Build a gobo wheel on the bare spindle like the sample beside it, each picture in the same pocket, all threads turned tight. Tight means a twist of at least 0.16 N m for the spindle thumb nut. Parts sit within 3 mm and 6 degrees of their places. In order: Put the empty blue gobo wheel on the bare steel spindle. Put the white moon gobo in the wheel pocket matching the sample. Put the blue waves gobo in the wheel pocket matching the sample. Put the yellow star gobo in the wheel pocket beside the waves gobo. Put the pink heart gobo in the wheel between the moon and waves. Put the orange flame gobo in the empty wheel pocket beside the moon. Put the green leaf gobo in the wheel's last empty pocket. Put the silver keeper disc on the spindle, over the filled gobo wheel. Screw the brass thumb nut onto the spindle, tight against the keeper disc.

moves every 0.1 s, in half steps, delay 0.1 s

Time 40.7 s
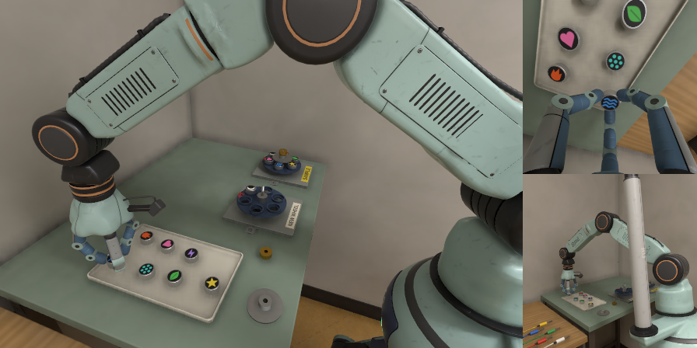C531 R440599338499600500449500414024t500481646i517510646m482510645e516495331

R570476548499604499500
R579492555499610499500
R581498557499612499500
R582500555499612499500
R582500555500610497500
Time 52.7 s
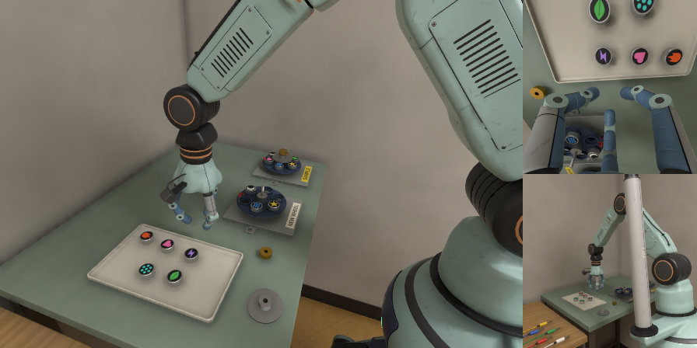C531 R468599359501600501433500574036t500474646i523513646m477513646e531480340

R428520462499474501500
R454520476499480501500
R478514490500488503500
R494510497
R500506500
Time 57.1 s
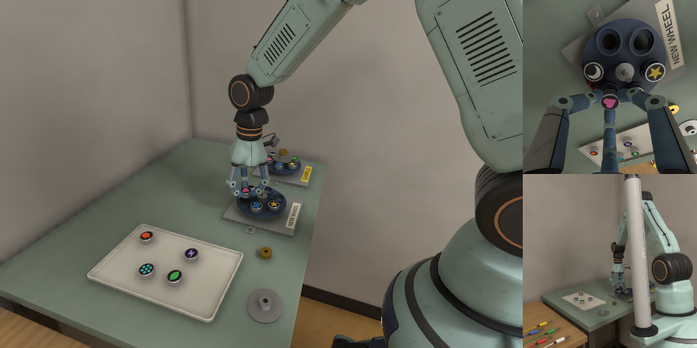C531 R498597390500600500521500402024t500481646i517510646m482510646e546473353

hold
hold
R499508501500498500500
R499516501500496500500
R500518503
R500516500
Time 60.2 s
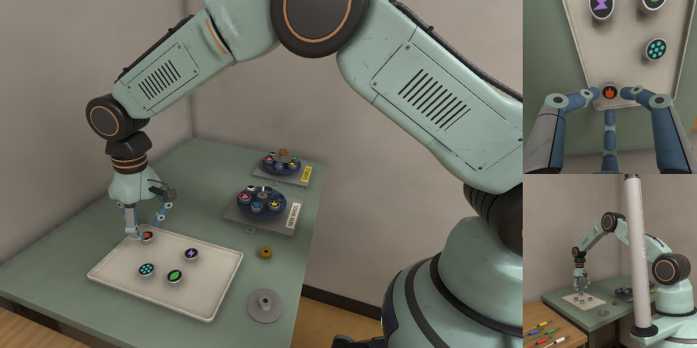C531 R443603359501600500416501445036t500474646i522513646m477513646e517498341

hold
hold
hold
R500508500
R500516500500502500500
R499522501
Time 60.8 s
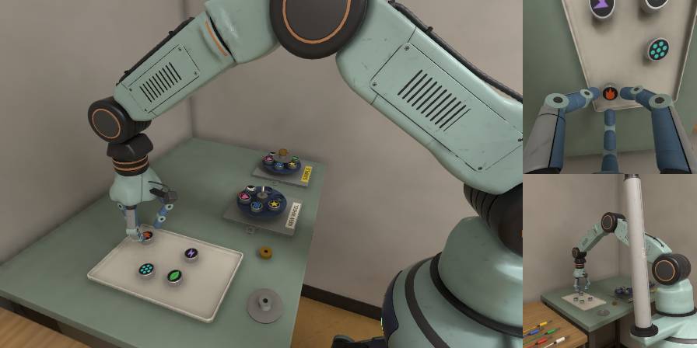C531 R443605359500600500416500446036t500474646i522513646m477513646e516499341

R499522501
R500520500
R500514500
hold
hold
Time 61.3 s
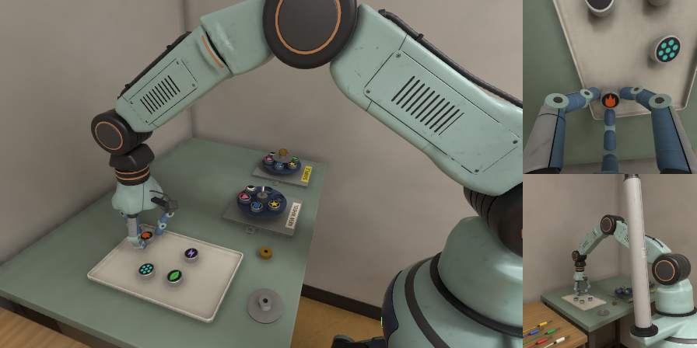C531 R443609359500600500416500446036t500474646i522513646m477513646e515501342

hold
R500502500t500504500i496498500m504498500
hold
Rt500504500m504498500
Rt500504500i496498500m504498500
Rt500504500i496498500m504498500
Rt500499500i501500500m502499500
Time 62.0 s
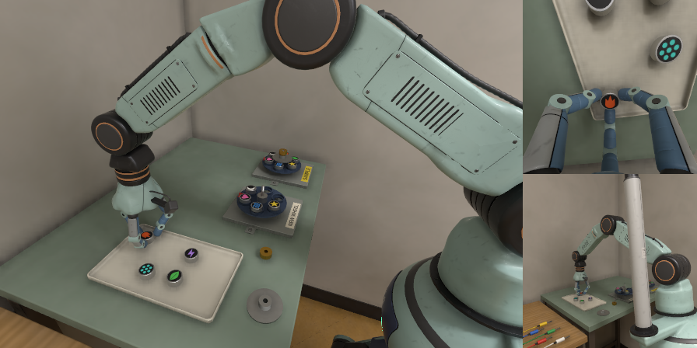C531 R443610359500600500416500446026t500479647i518511647m482511647e515501342

Rt500504498i495496497m505497497
R503498500500502500500t500508496i489493494m511493494
R504484502500510500500t500513495i484491492m515491492
R511464506500522500500t500512495i485492493m513492493
R534436523500556500500
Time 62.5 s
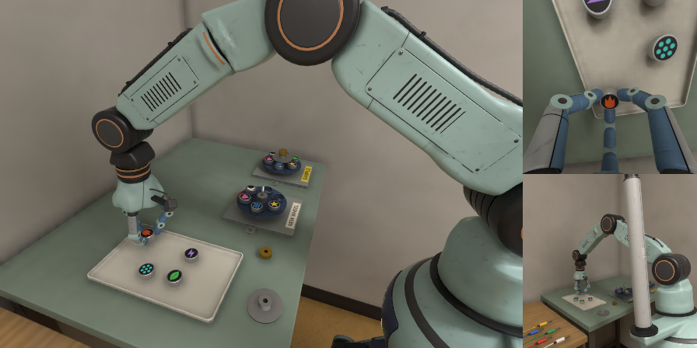C531 R444606360500600500412500453024t500480646i517510646m483510646e516498342

R560416540500592500500
R585422555500612500500
R599446565500616500500
R603472569499618499500
R604492568499616499500
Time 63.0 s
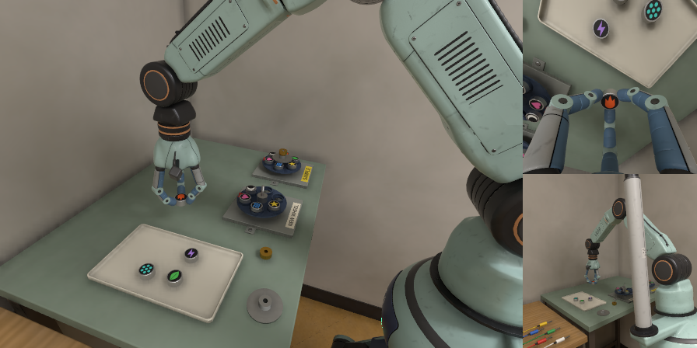C531 R467590374499600500413499548024t500480646i517510646m483510646e534479346

R605500569499616499500
R605500569500616500500
R605502569500618500500
R604508568499616499500
R600516566499616499500
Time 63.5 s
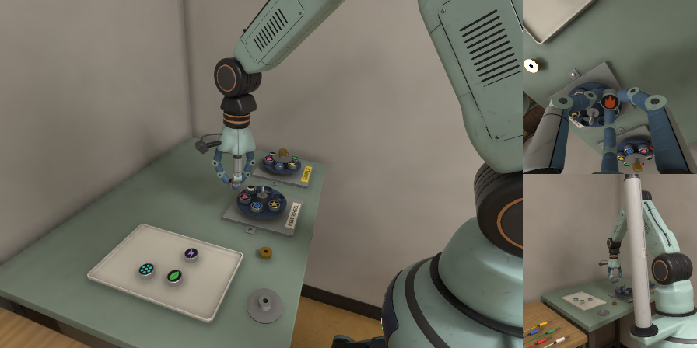C531 R496590393499600499503501600024t500480646i517510646m483510646e548472352

R593522561500614497500
R571524546501600499500
R545522529501578499500
R521518514501544499500
R504514504
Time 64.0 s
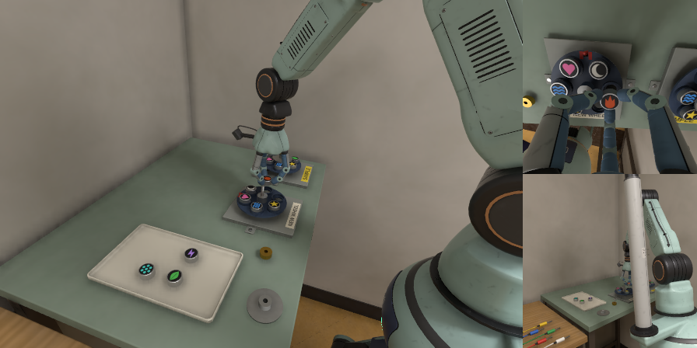C531 R512596403500600500574500568024t500480646i517510646m483510646e552472358

R500508500
hold
hold
hold
R497508500500498500500
R497516500500496500500
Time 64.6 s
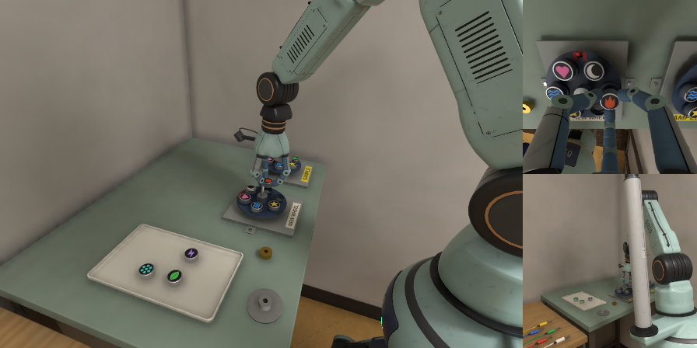C531 R512597403500600500574500567024t500480646i517510646m483510646e552472358

R499518501i487491493m514493493
R500516500
R500514500
R500510500
hold
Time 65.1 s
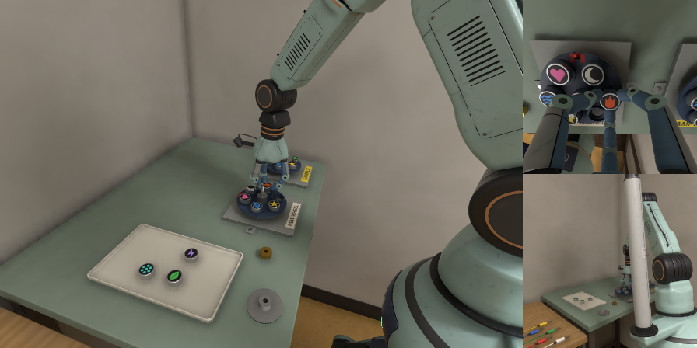C531 R512602403500600500573500569024t500480646i518510646m483510646e550474360

hold
Rt500508496i490494495m510495495
R500500500t500503499i496498499m503498499
Rt500499500i501500500m499501500
R500496500t500497500i503502500m497502500
R500482500t500496500i503502500m496502500
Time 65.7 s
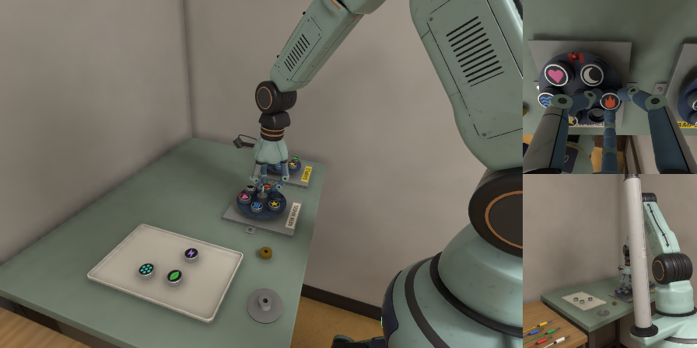C531 R512602404500600500573500569027t500479646i519511647m482511646e550474360

R497464497500498500500
R487436479500482500500
R472414458500466500500t500499500i501501500m498501500
R453410427500454500500t500499500i501501500
R436420402499448499500t500499500
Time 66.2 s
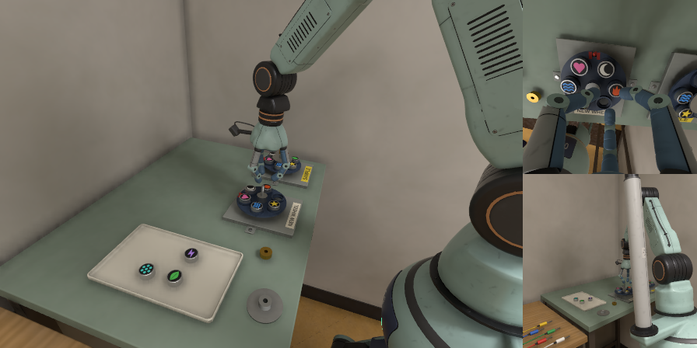C531 R508586397500600501560500580034t500475646i522512646m479512646e556466349

R428450387499444499500
R425478384499444499500
R424494383497444500500
R424502383497444500500
R424514383499444501500
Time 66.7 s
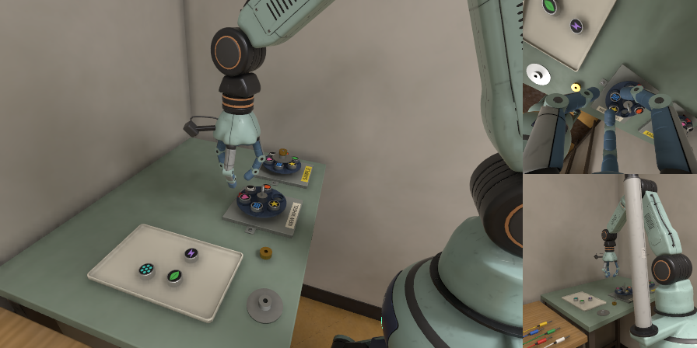C531 R488576367500600501512499599035t500474646i522513646m478513646e552465338

R423530381499442501500
R427556386499442501500
R432578394499446501500
R449588419497454500500
R467584449499462501500
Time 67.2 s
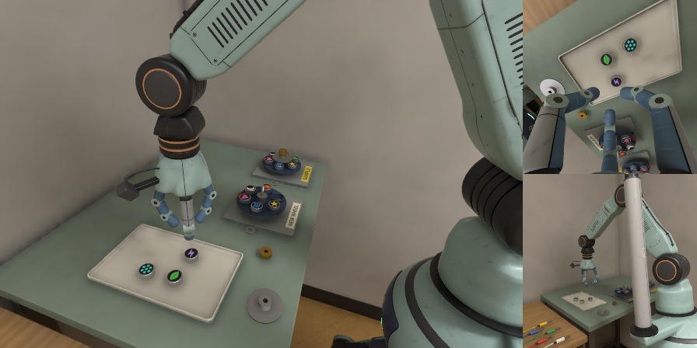C531 R469589337500600501461499592035t500474646i522513646m478513646e535475330

R484568477499478501500
R496550493
R500530500
R501514501
hold
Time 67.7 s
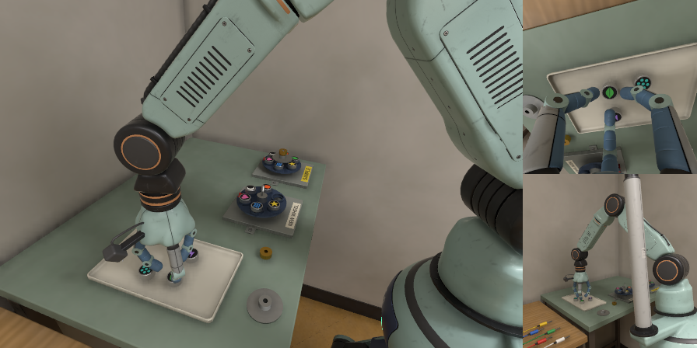C531 R466603333500600500449500586035t500474646i522513646m478513646e528480330

R500502500
hold
hold
R503508500
R503516500
R501522501
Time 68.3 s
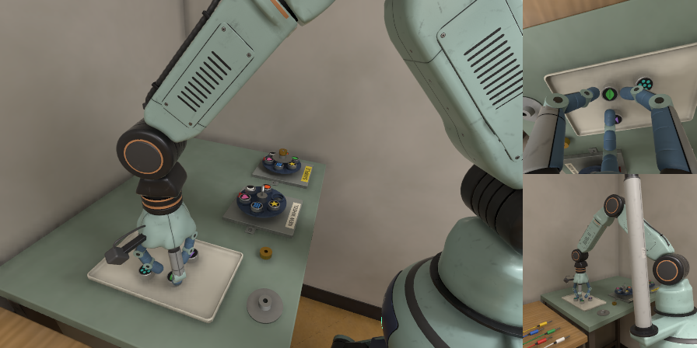C531 R466605333500600500449500586035t500474646i522513646m478513646e527481330

R501524501
R500520500
R500514500
hold
R500502500
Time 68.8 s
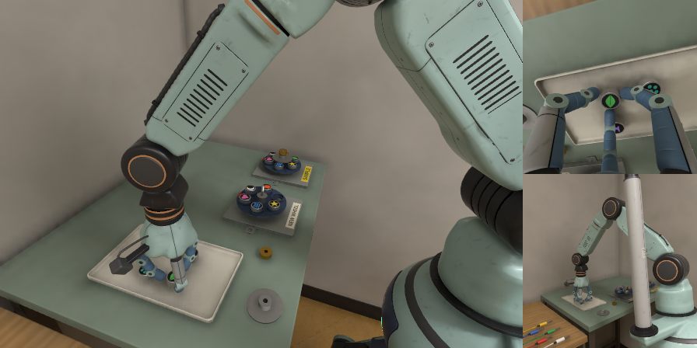C531 R466610333500600500449500586035t500474646i522513646m478513646e525484330

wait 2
Rt500504500i496498500m503498500
R500502500
Rt500504500i496498500
Rt500504500i496497500m503498500
Rt500504500i496497500m503498500
Rt500499500i500499500
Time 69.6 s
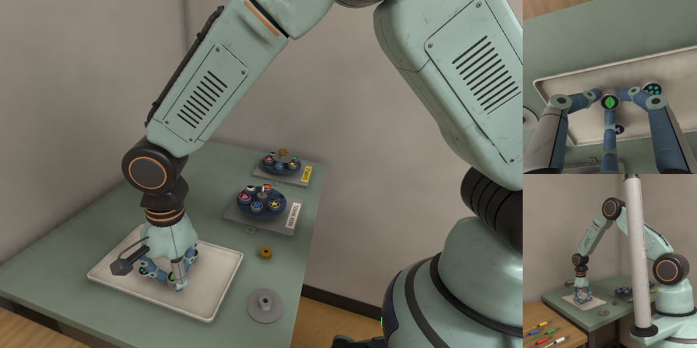C531 R466610333500600500449500586027t500479647i518511647m481511646e525484330

Rt500504498i495497497m504498498
R500498500t500508496i489494494m510495495
R500482500t500513495i484492492m514492493
R501462501500498500500t500512495
R507436507500488500500i486492493
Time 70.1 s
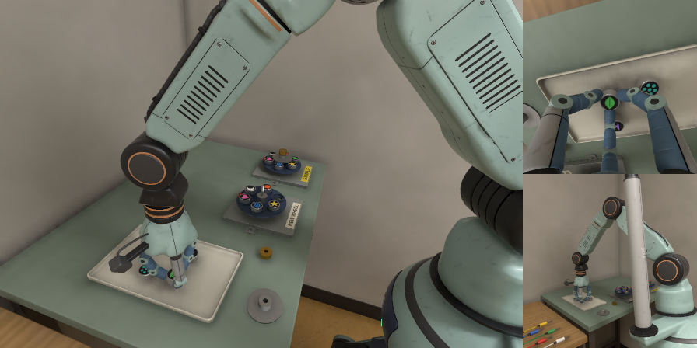C531 R466606333500600500449500586024t500480646i517510646m482510646e527481330

R516412518500476500500
R540402547500454500500i487491493
R564402577501432499500
R581422596501422499500
R592446605501420499500
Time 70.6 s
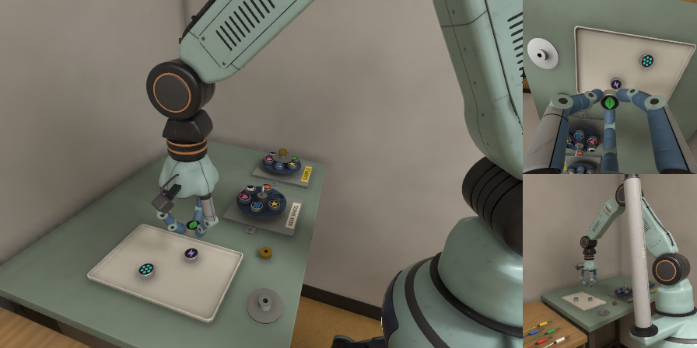C531 R479582348499600500415499552024t500480646i517510646m482510646e547467334

R593472610501420499500
R595492611500420497500
R596510613500420497500
R596522613501420499500
R592540608503420497500
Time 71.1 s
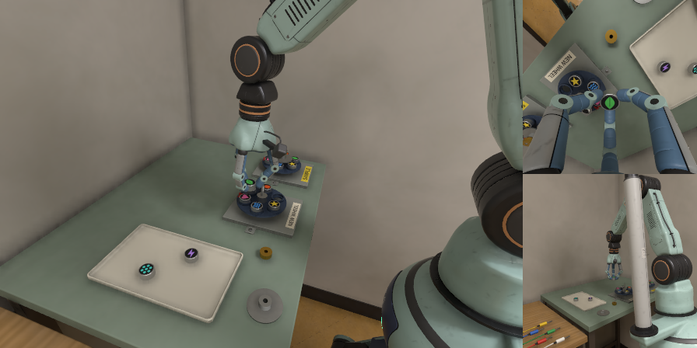C531 R505580378499600499402499480024t500480646i517510646m482510646e560462341

R585554601504422499500
R567560577503432497500
R541558549501448499500
R520550522501470499500
R507536507
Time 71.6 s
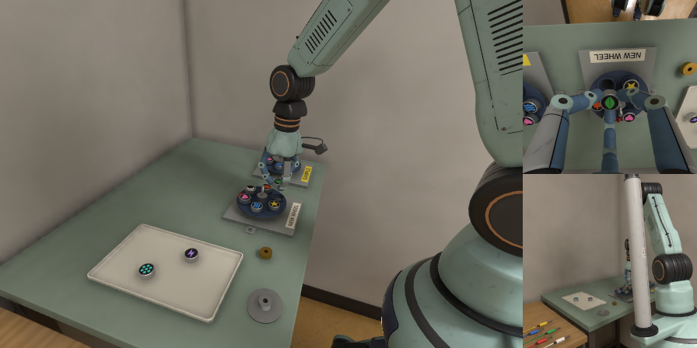C531 R520594395500600499426499433024t500480646i517510646m482510646e557467352

R501520501
R500510500
hold
hold
hold
R501508501500498500500
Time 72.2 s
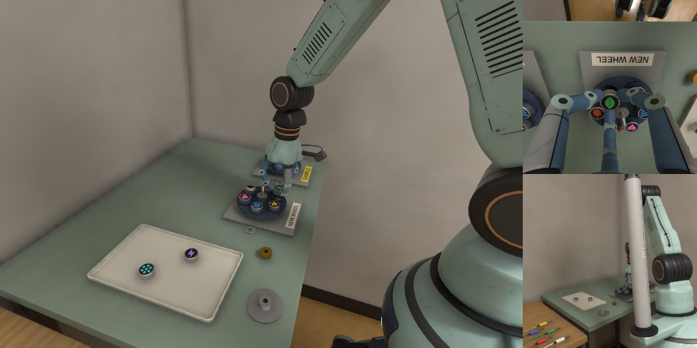C531 R520597395500600500426500433024t500480646i517510646m482510646e556468353

R503516503
R501518501
R500514500
R500512500
R500510500
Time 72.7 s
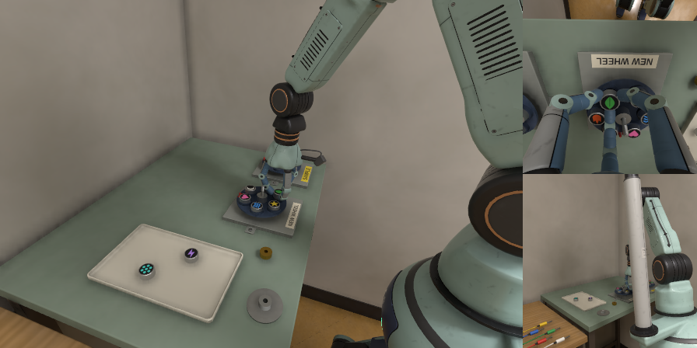C531 R520601395500600500427500432024t500480646i517510646m482510646e554470355

hold
hold
hold
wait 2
Rt500509497i489493495m511494495
Rt500503498i496497498m504497498
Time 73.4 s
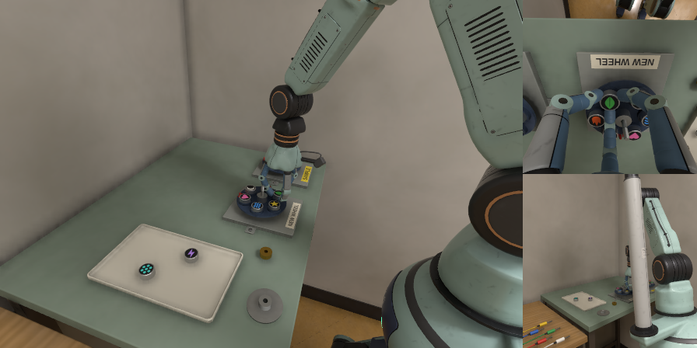C531 R520602395500600500427500432024t500480646i517510646m482510646e554470356

R500498500t500499500i501500500m499500500
R500496500t500497500i503502500m497502500
R500482500t500496500i503502500m497502500
R501466499500498500500t500497500
R500450492i502501500
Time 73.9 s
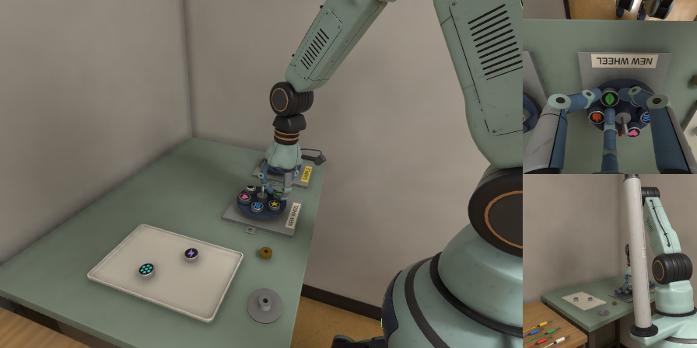C531 R520598395500600500427500432032t500476646i520512646m479512646e556468354

R497444479500496500500t500499500i502501500m499501500
R491460446500490500500t500499500
R488484412500486500500m499501500
R485496387500484500500t500499500i501500500
R482500376500484500500
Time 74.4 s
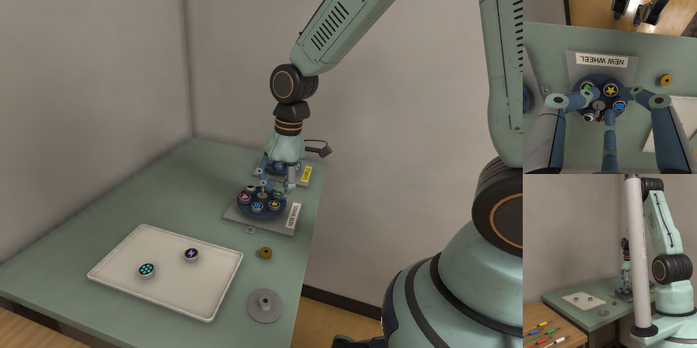C531 R518590377500600501434501425035t500474646i522513646m478513646e562461341

R481500372499484501500
R481502369497484500500
R483508370497484500500
R483516370497484500500
R484530375497486500500
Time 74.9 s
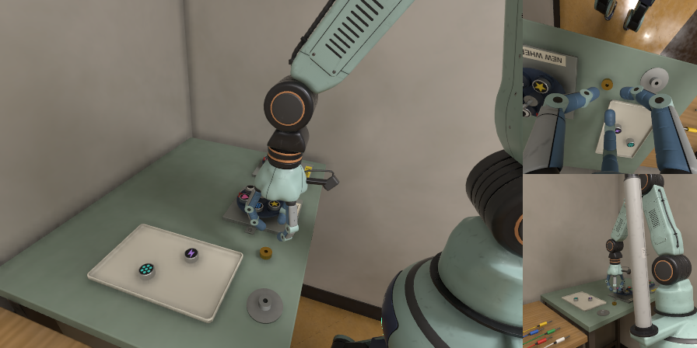C531 R513591343500600501446501416036t500474646i522513646m478513646e563459331

R485542382497486500500
R486546410499486501500
R492546443499490501500
R497538473497494500500
R499528490
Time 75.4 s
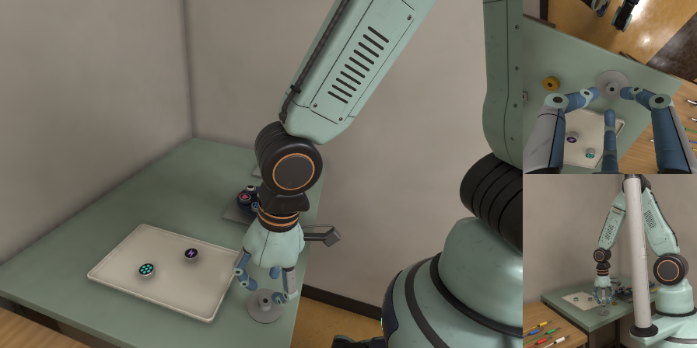C531 R510602322500600501455501411036t500474646i522513646m478513646e551463326

R500516500
R499508501
hold
R500500500
hold
hold
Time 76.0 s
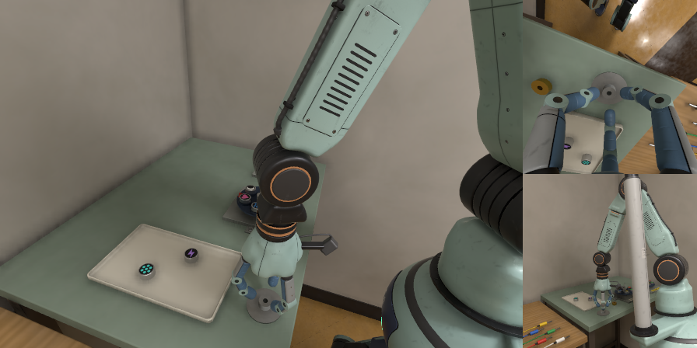C531 R510604322500600500455500411036t500474646i522513646m478513646e549464326

R500508500
R499518501
R500524503
R500524503
R500520500
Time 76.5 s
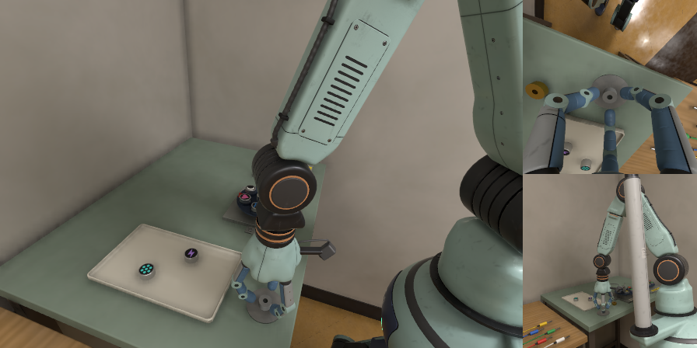C531 R510609323500600500455500411036t500474646i522513646m478513646e545467326

R500514500
hold
R500502500
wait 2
Rt500504500i496498500m503498500
R500502500
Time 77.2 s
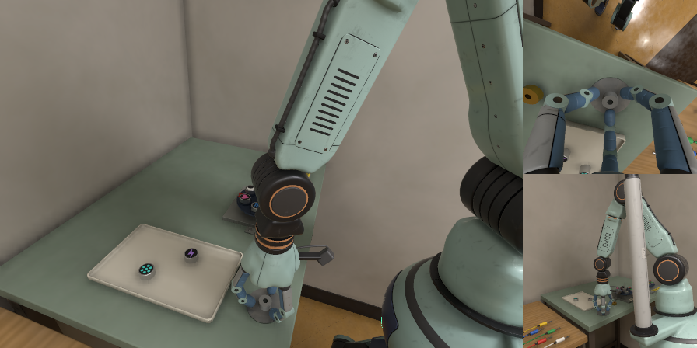C531 R510611323500600500455500411036t500474646i522513646m478513646e543468326

Rt500504500
Rt500504500i496498500m503498500
Rt500504500m503498500
Rt500504500i497498500
Rt500504500i497498500m503498500
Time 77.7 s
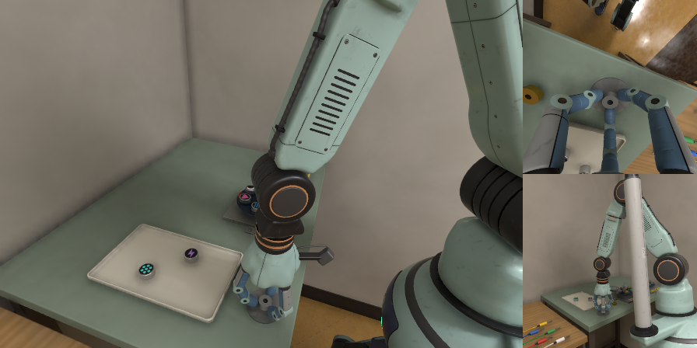C531 R510611323500600500455500411024t500480646i517510646m482510646e543468326

R500498500t500504500i497498500m503498500
R498484504t500499500i501500500m503498500
R499464514500498500500t500501499i498499499m502499499
R498436542500492500500t500506497i492495496m508496496
R498414575500486500500t500511495i486493493m512493493
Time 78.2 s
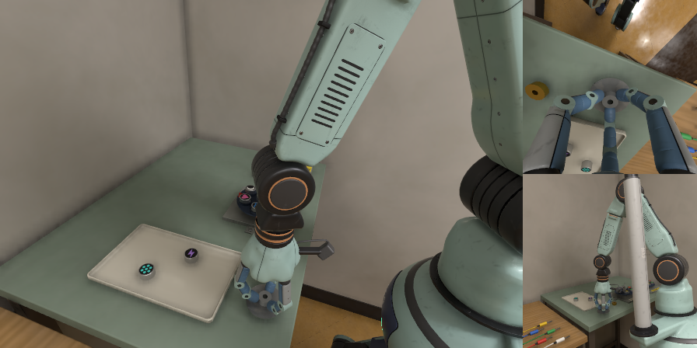C531 R510606325500600500456500410021t500482646i516509646m484509646e551464328

R499412603500484500500t500509496i489494494m510494495
R498426620500482500500t500509496i488494494m511493494
R495454629501482499500t500510496i487493493m513493493
R496480630501484499500i486493493m513492493
R496496633503484500500
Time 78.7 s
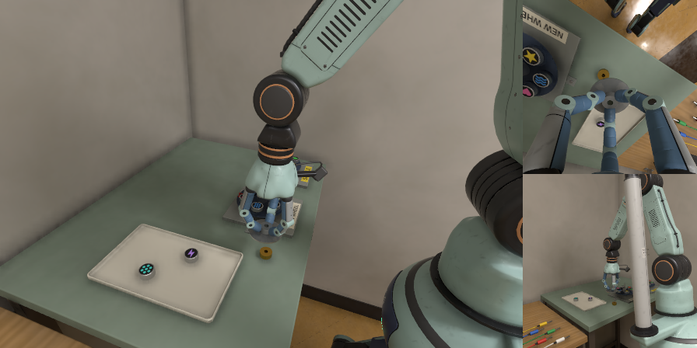C531 R509587355500600499471499404017t500484646i515508646m485509646e562460335

R498502629503482500500t500510495
R499504627503482500500
R498504617501484499500
R497504589503486497500
R497504556503490500500
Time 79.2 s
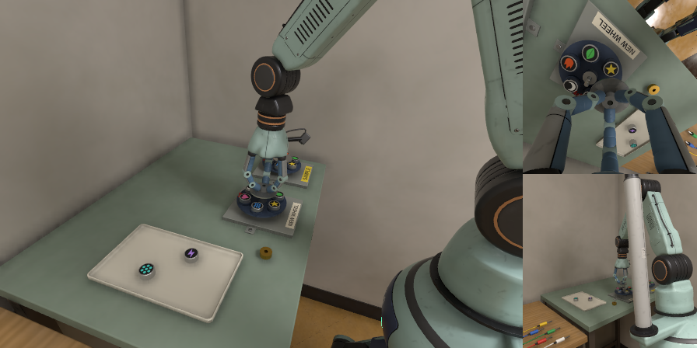C531 R509587387500600499486499401017t500484646i514508646m485508646e556466348

R500504527503494500500
hold
R500504500
R500504500
hold
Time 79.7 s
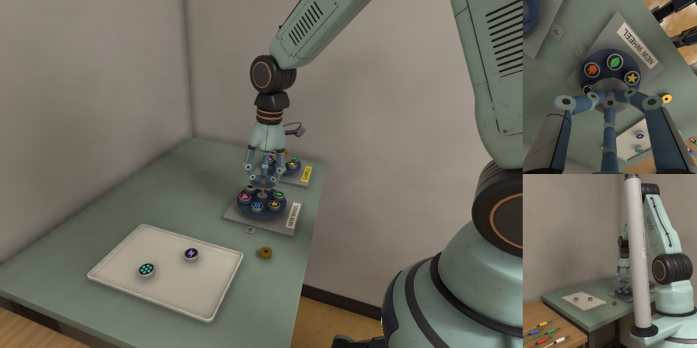C531 R508588393500600500490500401017t500484646i514508646m485508646e555467349

hold
hold
R501504499
R503508500
R501510501i487493493m514493492
R500510500
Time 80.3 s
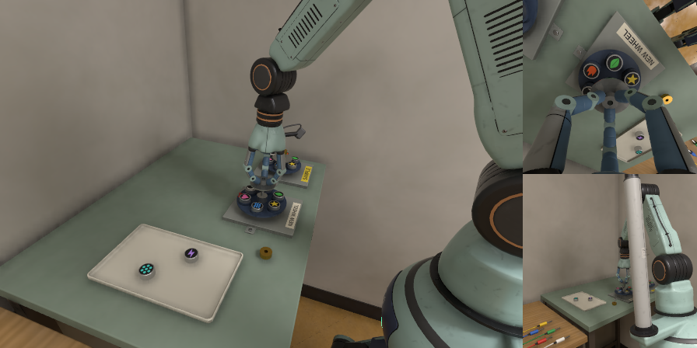C531 R509589393500600500489500401017t500484646i514508646m485509646e555467350

R500510500
R500510500
R500508500
R500504500
hold
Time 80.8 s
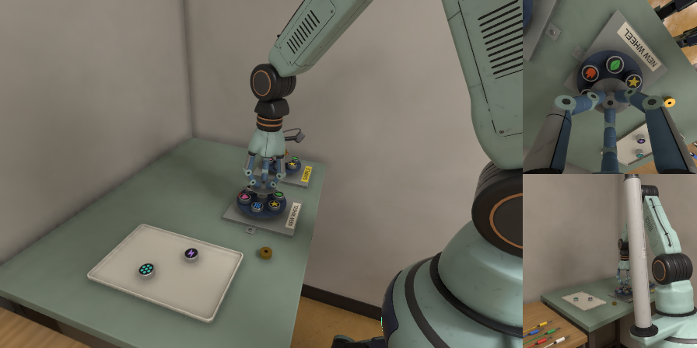C531 R509592393500600500489500401017t500484646i514508646m485509646e554468351

hold
R500510500
R500522500
R500528500
R500526500
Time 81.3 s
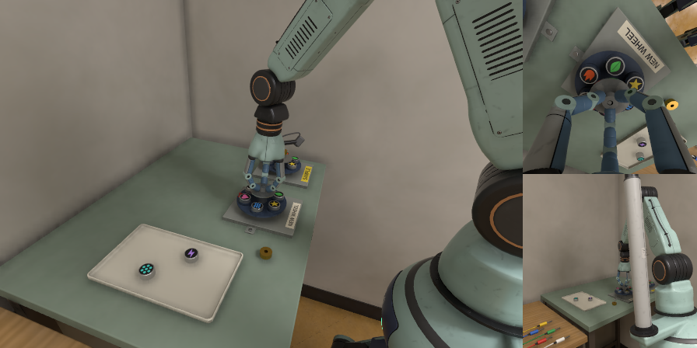C531 R509595393500600500489500401017t500485645i514508645m485509645e552469352

R500526500
R500514500
hold
hold
Rt500505498i493496497m507496497
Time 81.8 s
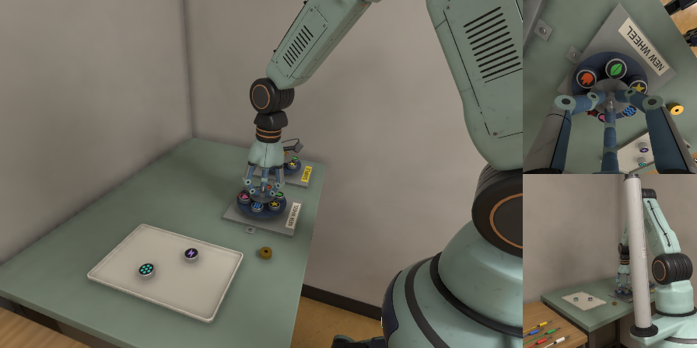C531 R509598393500600500489500401017t500484645i515508646m485509645e551471353

Rt500501500i499500500m501500500
Rt500498500i502501500m498501500
R500498500t500496500i504502500m497502500
R500484500t500492500i506504500m494503500
R499466496500498500500t500492500i506504500m493504500
R501448475500492500500i505503501m496502501
R503444449500484500500t500497501
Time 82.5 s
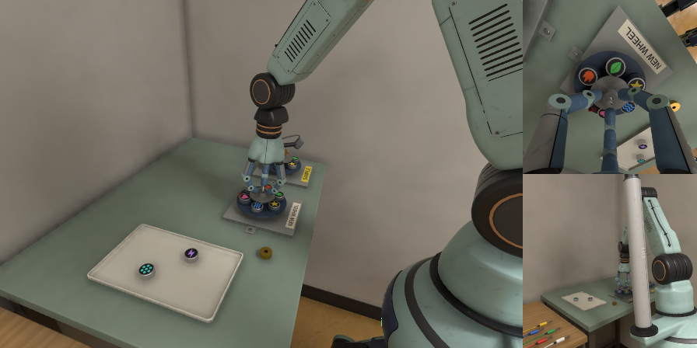C531 R509593392500600500491500400033t500475646i521512646m478513646e554467349

R505468410500476500500
R506500379500474500500
R507530367499472499500
R507548373497474500500
R505556404499478501500
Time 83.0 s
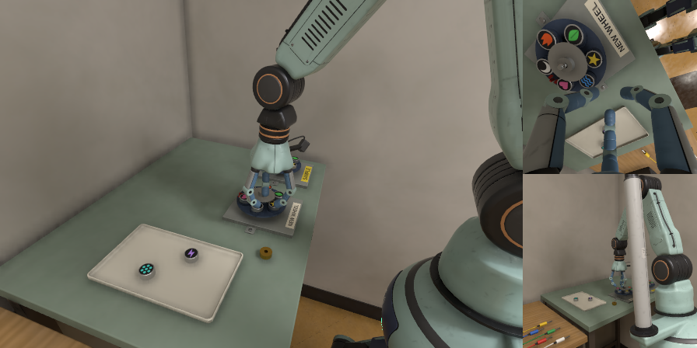C531 R510592364500600501514501401036t500474647i523513647m477513647e558462337

R503556438499482501500
R500546470497490500500
R500534492
R500520500
R500510500500500500500
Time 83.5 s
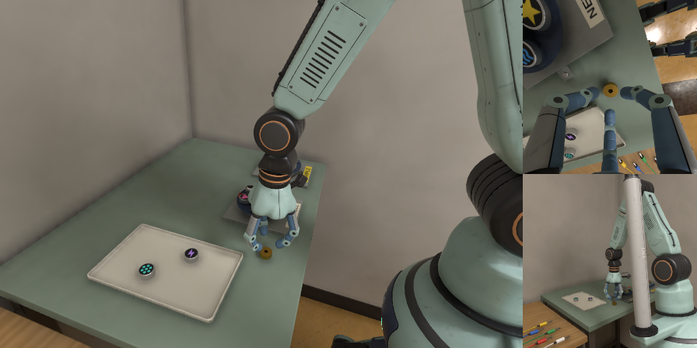C531 R511604352500600500524500403036t500474647i523513647m477513647e551465338

hold
hold
hold
R500508500
R500518500
R500524500
